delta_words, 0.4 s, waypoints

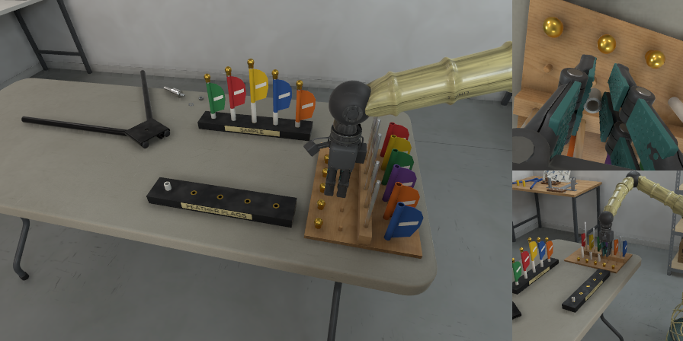R 170 554 554, -1 100 0, 25 0 97, 16. Camera 1394, -3 66 75, 100 5 0

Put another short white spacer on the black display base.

R left 78 up 22 tipaway 0 close 16
